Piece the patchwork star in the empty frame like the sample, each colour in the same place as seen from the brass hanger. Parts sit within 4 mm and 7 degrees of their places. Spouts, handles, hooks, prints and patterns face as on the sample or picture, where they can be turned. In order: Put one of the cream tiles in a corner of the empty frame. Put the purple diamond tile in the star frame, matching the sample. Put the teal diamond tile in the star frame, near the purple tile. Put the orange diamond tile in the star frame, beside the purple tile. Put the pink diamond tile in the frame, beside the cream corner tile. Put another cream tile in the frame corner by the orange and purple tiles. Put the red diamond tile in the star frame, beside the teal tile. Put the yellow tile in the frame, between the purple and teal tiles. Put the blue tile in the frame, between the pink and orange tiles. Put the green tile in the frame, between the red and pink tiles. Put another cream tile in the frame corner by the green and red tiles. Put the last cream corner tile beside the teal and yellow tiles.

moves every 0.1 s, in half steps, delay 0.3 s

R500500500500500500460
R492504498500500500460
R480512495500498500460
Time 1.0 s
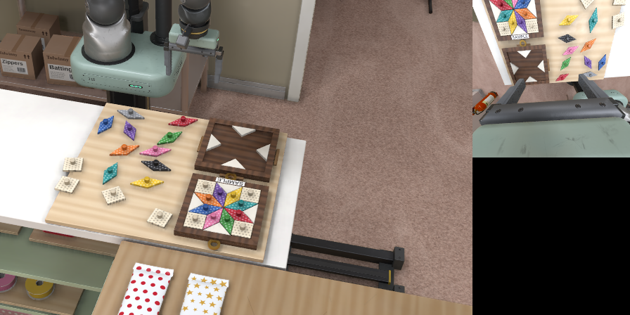C543 R495744590500600500401500517110e442671662

R464522492500496500466
R447530489500494500500
R431538486500494500500
R419546482500494500500
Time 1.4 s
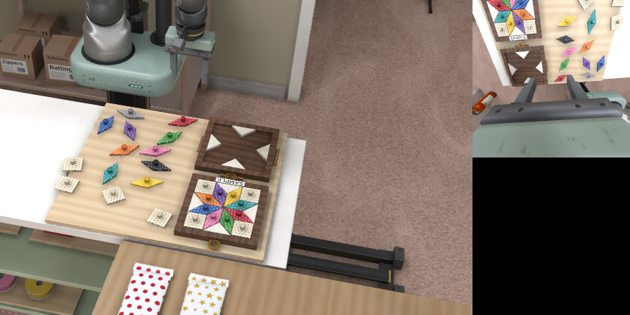C543 R492746589500600500401500516047e441671662

R413550481500494500500
R413550481500494500500
R413550481500494500500
R413552481500494500500
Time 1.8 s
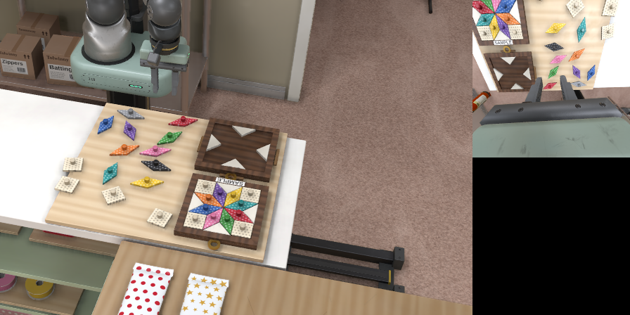C543 R476756586500600500401500511035e437670663

R415554482500494500500
R417554482500494500500
R417554480500494500500
R417556480500494502500
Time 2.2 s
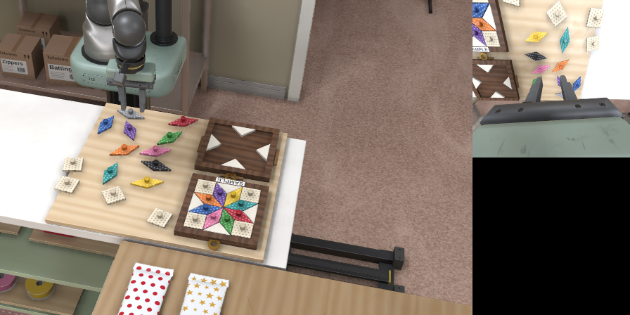C543 R456767582501600500400501506035e433670661

R417560482498494502500
R419562484500494500500
R429558486500494500500
R441552485498494500500
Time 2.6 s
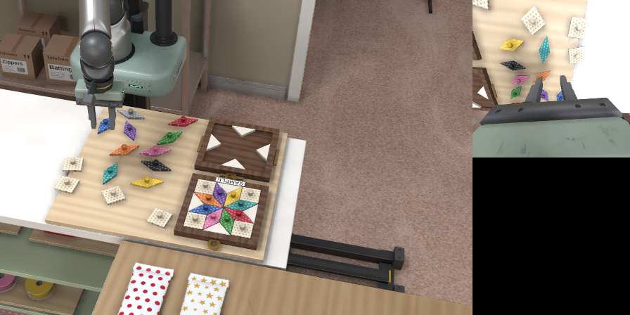C543 R438780577500600500400500502035e428673654

R457540490500494500500
R474528493500496500500
R488514497
hold
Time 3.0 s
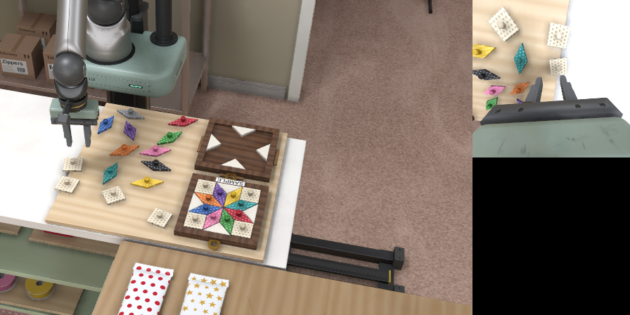C543 R423792574501600500400501497035e423677646

hold
R500502500
R498514498500498500500
R494528496
R494538496
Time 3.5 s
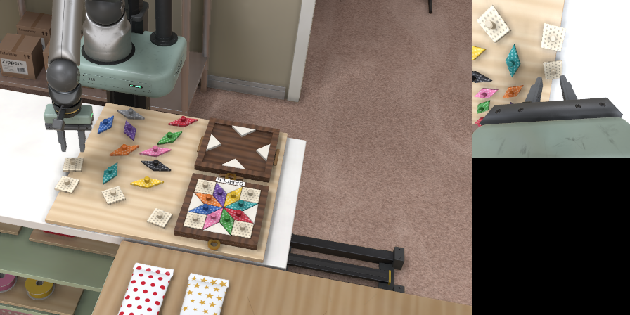C543 R420795574500600500400500496035e421679643

R496540498500500502500
R498532498
R498522500
R498510500
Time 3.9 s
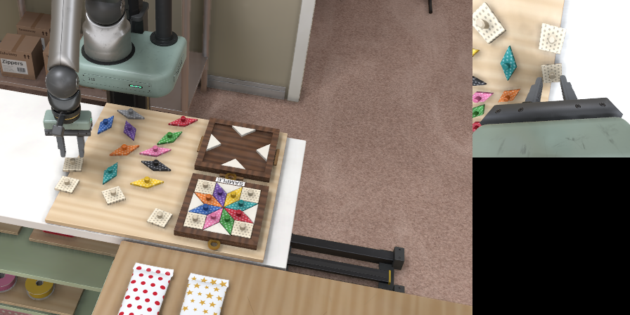C543 R419801573501600500400501495035e420681640

R500504500
hold
R500500500500500500464
hold
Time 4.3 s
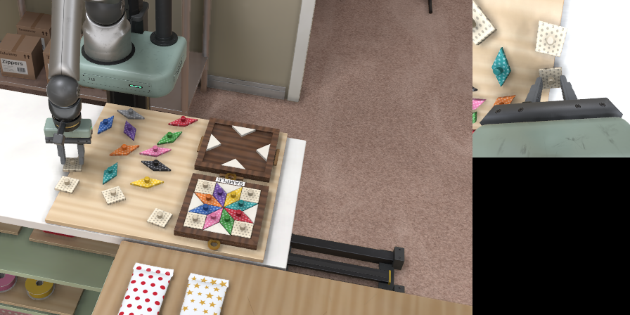C543 R419806573500600500400500495035e420683637

hold
hold
hold
hold
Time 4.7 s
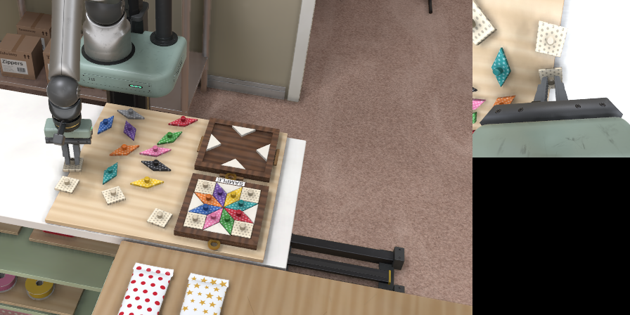C543 R419806573500600500400500495013e420683637

R502482500500494500500
R506462502500488500500
R520454503500480500500
R540456504500472500500
R562458507500466500500
R579464510500466500500
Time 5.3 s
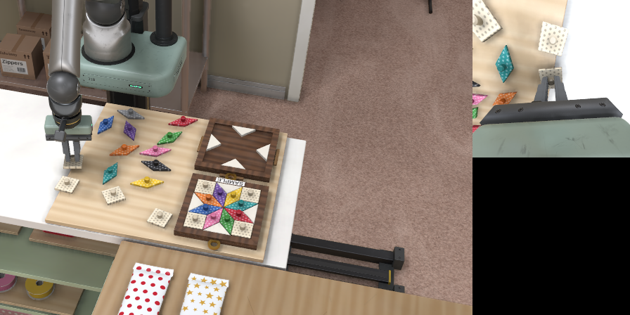C543 R420802573500600500401500490013e420681639

R591480511500466500500
R597494511502466500500
R599500511502468500500
R599500511500468500500
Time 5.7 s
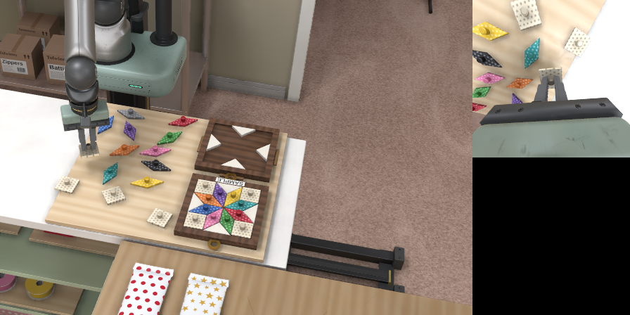C543 R432793575500600500406499466013e424677645

R599500513500466498500
R599500513500466498500
R599500511500468500500
R599500511500468500500
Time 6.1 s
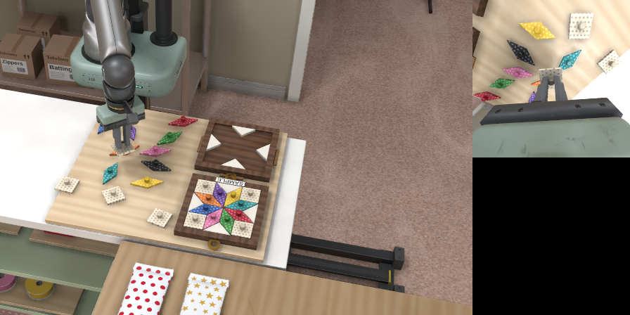C543 R454792577499600500418499443013e431678645

R597502511500466500500
R597500511500466498500
R599500511498468498500
R597502513498468500500
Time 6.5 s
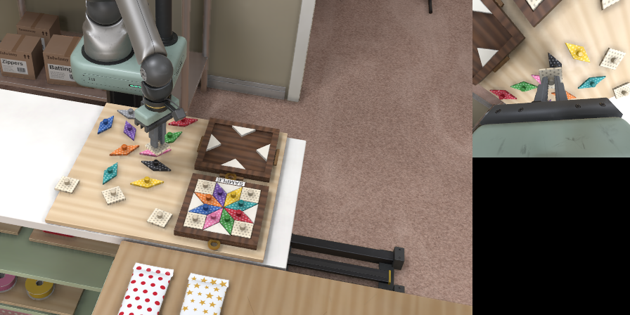C543 R477792580499600500435500424013e438680642

R585508512500466500500
R569514508500466500500
R548522503500470498500
R530526502500472498500
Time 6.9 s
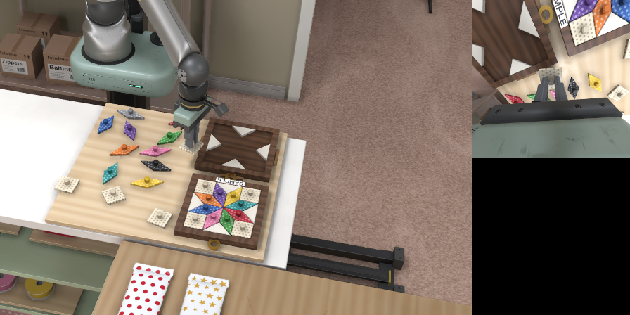C543 R498792582500600499457499410013e447685639

R514526501500482500500
R506522502500492500500
hold
R498504500
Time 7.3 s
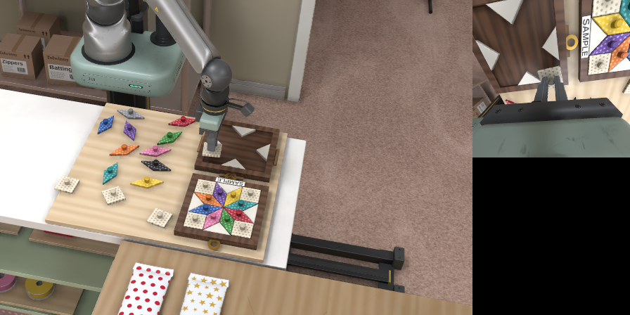C543 R510797584500600500480500402013e452690634

hold
hold
R500502498500510500500
R500502498502518500500
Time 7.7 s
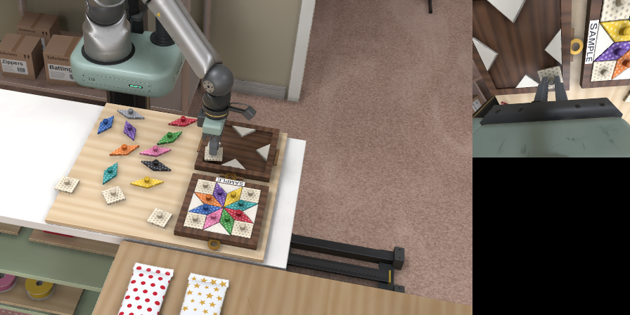C543 R511800584500600500483500401013e453691633

R500504500502520502500
R500504500500518502500
R502506500500510500500
R500510500500504500500
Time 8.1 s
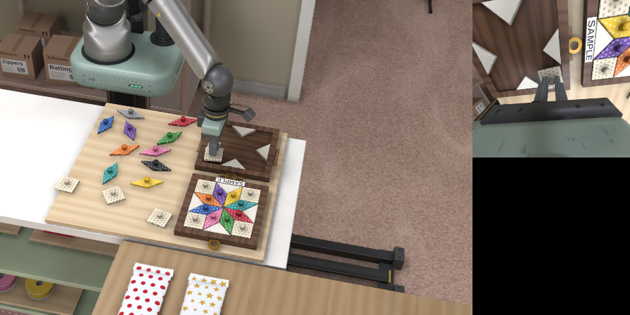C543 R511800584500600500476500403013e453692633

R498512500
R500512500500500500523
hold
hold
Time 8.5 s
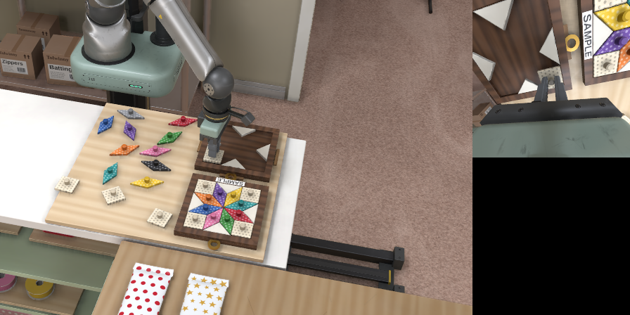C543 R511801584499600501468500405013e454692633

R500500500
hold
hold
R498484502500494500500
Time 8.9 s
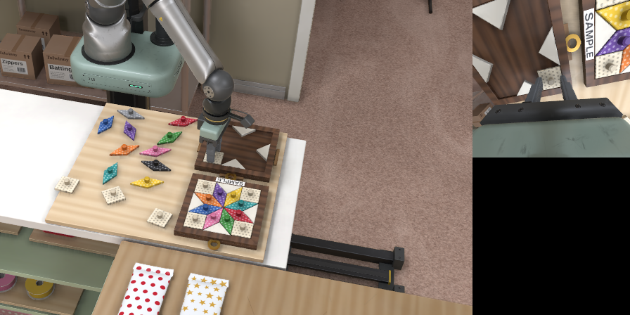C543 R511803584499600501468500405036e455693632

R492468504500486500500
R475464511500480500500
R455470520500478500500
R431478530500476500500
R418484536500474500500
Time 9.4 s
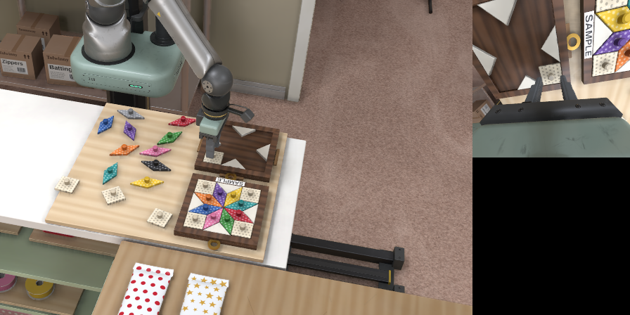C543 R509799584499600500475500403036e453691634

R410492539500476500500
R406498541500476500500
R402500543502476500500
R402500543502474500500
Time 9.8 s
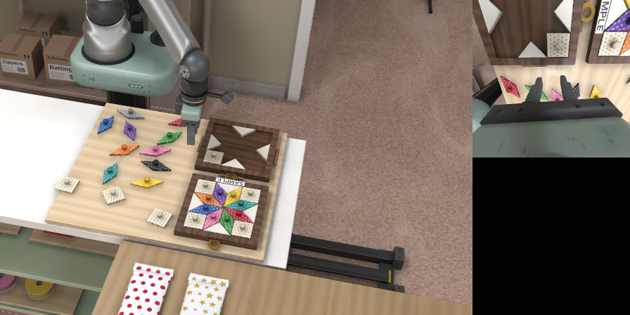C543 R493794591500600500493500400036e443682641

R402506541500474500500
R406512543500476500500
R416516538500476500500
R431518530500476500500
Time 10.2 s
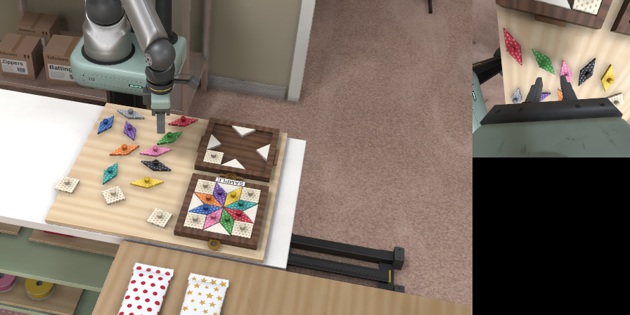C543 R471794601500600500513500401036e431674651

R451520521500478502500
R471518512500482502500
R486510505
R496504502502498500500
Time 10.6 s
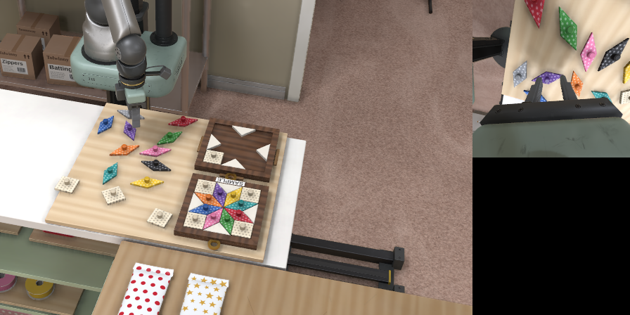C543 R454798609500600500531500405036e424671659

hold
R500500500500500500500
R500502500
R500514500
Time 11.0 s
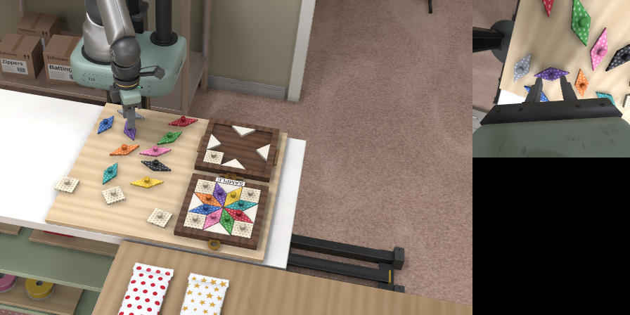C543 R451800610500600500537500407036e422671658

R502526500
R502526500
R500518500
R500510500
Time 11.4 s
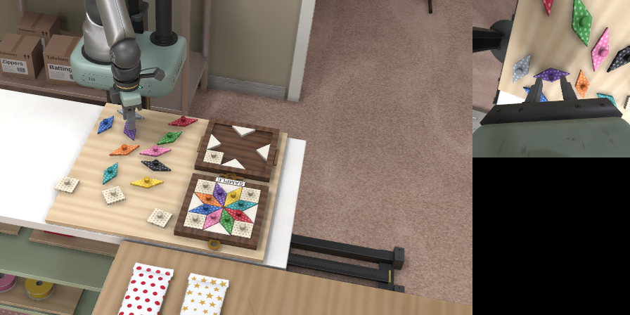C543 R451802610500600500537500407036e422671657

hold
hold
R500500498498500500464
hold
